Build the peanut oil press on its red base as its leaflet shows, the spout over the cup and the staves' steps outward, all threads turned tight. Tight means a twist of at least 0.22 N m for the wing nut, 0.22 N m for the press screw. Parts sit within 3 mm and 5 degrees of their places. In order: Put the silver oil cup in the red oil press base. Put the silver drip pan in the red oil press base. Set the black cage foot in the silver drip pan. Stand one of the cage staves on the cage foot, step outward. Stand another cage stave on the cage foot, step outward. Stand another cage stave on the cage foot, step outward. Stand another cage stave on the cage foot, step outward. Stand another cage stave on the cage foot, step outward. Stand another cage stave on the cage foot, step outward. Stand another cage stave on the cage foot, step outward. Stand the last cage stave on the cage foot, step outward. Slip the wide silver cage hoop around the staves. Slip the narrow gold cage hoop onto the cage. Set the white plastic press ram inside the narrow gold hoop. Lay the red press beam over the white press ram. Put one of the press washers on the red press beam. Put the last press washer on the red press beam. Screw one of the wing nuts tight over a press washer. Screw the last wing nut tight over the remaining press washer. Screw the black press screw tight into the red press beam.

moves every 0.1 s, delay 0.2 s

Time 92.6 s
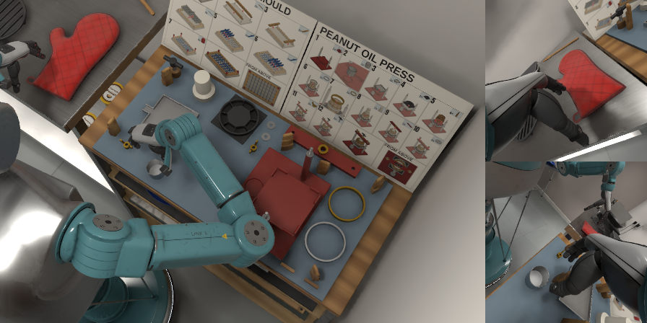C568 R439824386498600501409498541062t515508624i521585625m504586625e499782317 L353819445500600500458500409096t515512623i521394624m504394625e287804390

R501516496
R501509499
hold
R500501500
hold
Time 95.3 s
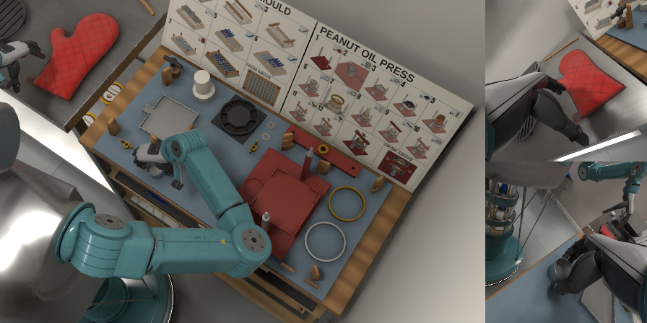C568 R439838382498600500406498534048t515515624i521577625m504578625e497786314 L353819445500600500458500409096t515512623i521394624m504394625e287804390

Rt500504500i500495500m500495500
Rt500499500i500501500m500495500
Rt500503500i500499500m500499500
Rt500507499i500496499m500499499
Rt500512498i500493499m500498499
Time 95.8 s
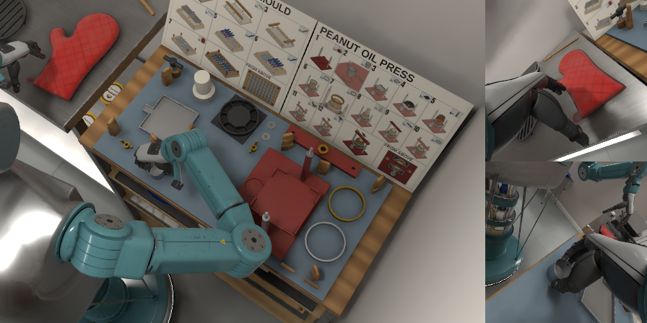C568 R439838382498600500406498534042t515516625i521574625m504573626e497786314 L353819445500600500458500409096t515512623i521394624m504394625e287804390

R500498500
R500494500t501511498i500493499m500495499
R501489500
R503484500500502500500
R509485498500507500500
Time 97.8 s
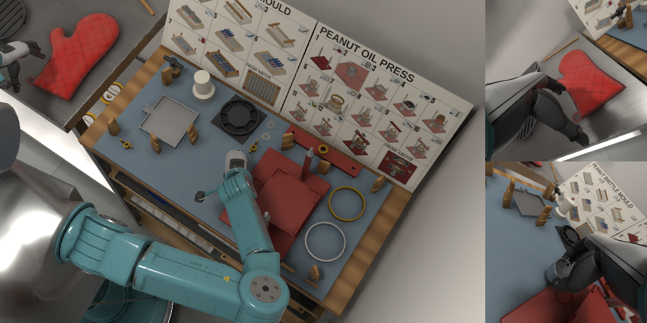C568 R496830372500600503517498599040t515518624i522573625m504573625e504752282 L353819445500600500458500409096t515512623i521394624m504394625e287804390

R513504498500510500500
R505505499
hold
R500501500
hold
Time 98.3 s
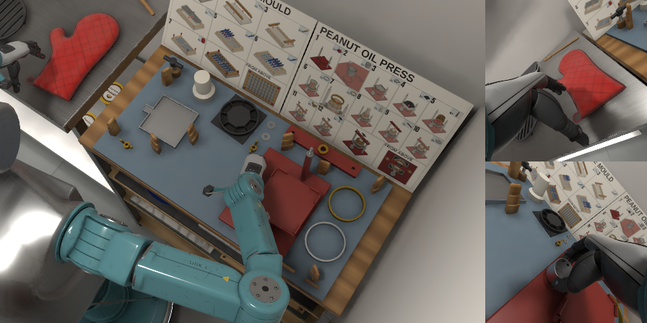C568 R502831371500600503533497594040t515518624i522573625m504573625e504751282 L353819445500600500458500409096t515512623i521394624m504394625e287804390

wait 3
R500501500
R502502499
R504502498
R505502497499500500500
R503503498
R501503499
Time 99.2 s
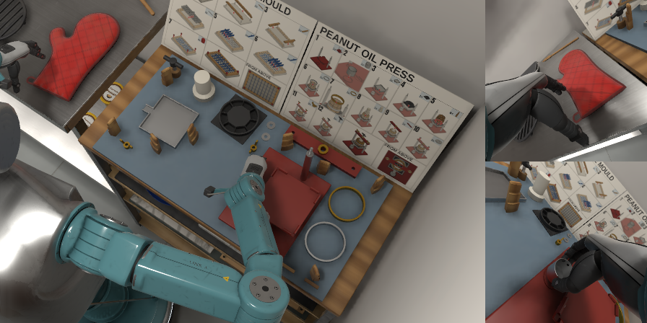C568 R504832371500600503533498594040t515518624i522573625m504573625e504751282 L353819445500600500458500409096t515512623i521394624m504394625e287804390

R500503500
R500503500
R500504500
R500504500
R500503500
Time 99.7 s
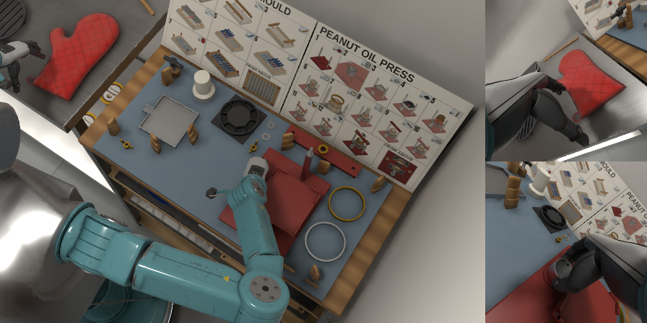C568 R504834370500600502533498594040t515518624i522573625m504573625e504752282 L353819445500600500458500409096t515512623i521394624m504394625e287804390

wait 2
Rt500506499i499496499m500498499
R500500500t500500501i500499500m500499500
Rt500499500i500501500m500501500
R500499500t500499500i500502500m500502500
R500497500t500499499i500503500m500503500
R500494500t500498500i500503500m500503500
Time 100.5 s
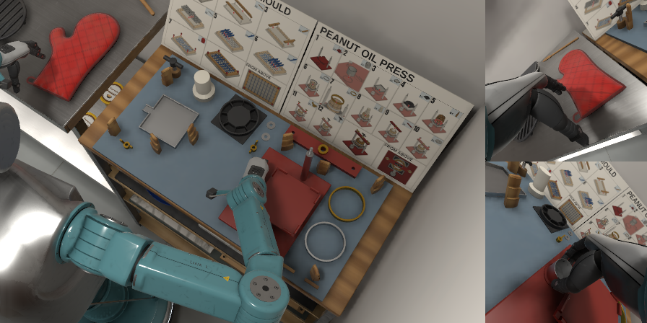C568 R504834370500600502533498594043t515516624i521574625m504574625e504753282 L353819445500600500458500409096t515512623i521394624m504394625e287804390

R500490500t500494500i500507500m500508500
R500487500t500495500
R500487500t500498500
R500489500m500501500
R500492500
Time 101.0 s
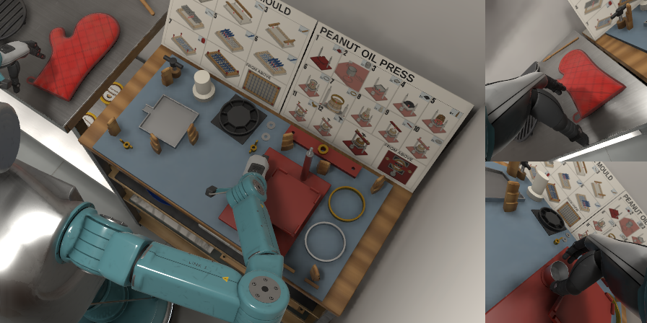C568 R504829370500600502533498594056t515511624i521582625m504583625e504749281 L353819445500600500458500409096t515512623i521394624m504394625e287804390

R500495500
hold
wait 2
Rt500498500i500503500
Rt500487501i500515498m500508499
Rt500470496i500529493m500523496
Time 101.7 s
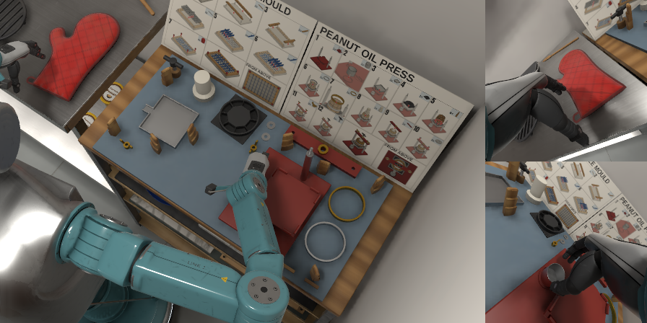C568 R504827370500600502533498594056t515511624i521583625m504582625e504747281 L353819445500600500458500409096t515512623i521394624m504394625e287804390

Rt500460486i500537486m500535490
Rt502468484i500532484m500538484
Rt500480485i500520488
Rm500513492
hold
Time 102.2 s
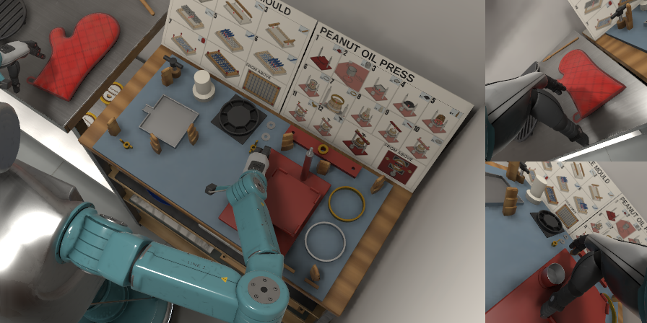C568 R504827370500600502533498594096t516469612i521624611m504622613e504747281 L353819445500600500458500409096t515512623i521394624m504394625e287804390

Rm500502499
R496500503500504500500t500504504i500495504m500495504
R490500509500510500500
R482499517500517500500t500504504i500495504m500495504
R475498524500524500500t500503503i500496503m500497503e501549525
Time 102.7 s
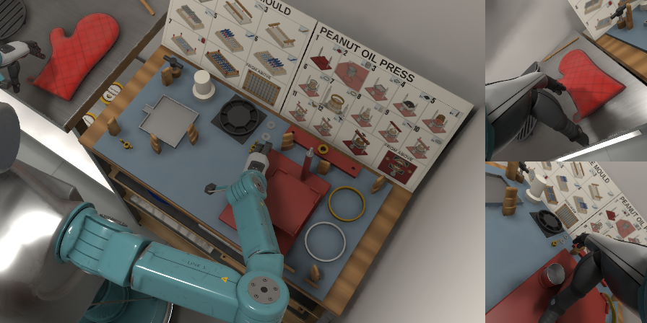C568 R503827371500600502537498593096t515466608i521627609m504627611e504750282 L353819445500600500458500409096t515512623i521394624m504394625e287804390

R470497528500529500500t500503502
R469496530500530499500t500501500i500499500m500499500
R468497529500531499500t500505503i500496502m500497501
R468498529500531500500t500501501i500501499m501500500
R471498525499526500500t500503502i500498501m500498501
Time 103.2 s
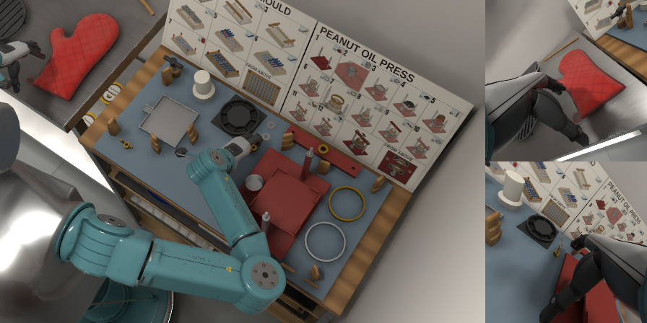C568 R489826384501600502575498566096t515470612i521622613m504623614e500781303 L353819445500600500458500409096t515512623i521394624m504394625e287804390

R479498519499519499500t500508504i499495503m500496502
R484499514499514500500t500498499i500502500m500501500e486508535
R485499513500512500500t500499500i500503499m500501500e505479536
R487500512500511500500t500495497m500503499e514459539
R486499513499515500500e510451545
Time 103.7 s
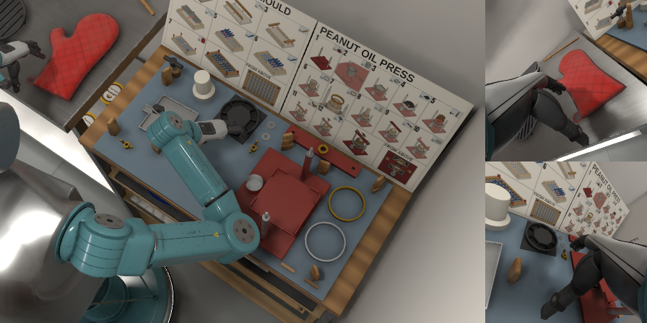C568 R476824396501600502595499530096t515473615i521622614m504622615e492789328 L353819445500600500458500409096t515512623i521394624m504394625e287804390

R480499518499521501500e497451555
R476497523499525500500e483455560
R473497527500528500500e471464558
R471496528500530500500e462473552
R469496528500531500500e456481546
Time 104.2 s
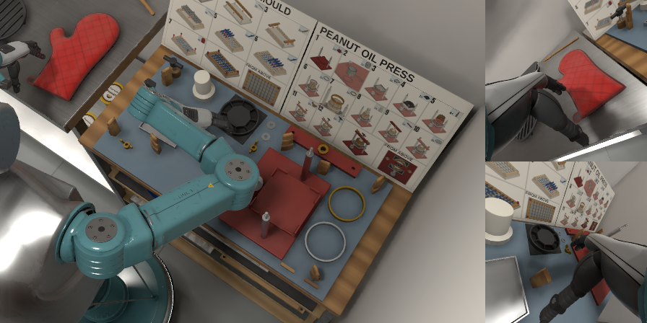C568 R466824405502600500600498497096t515471613i521623613m504623615e488766356 L353819445500600500458500409096t515512623i521394624m504394625e287804390

R468496528500530500500e452487539
R470498527500528501500e452492532
R475499524500525501500e455495525
R483503517500518500500e465499516
R490506510501510500500e478500509
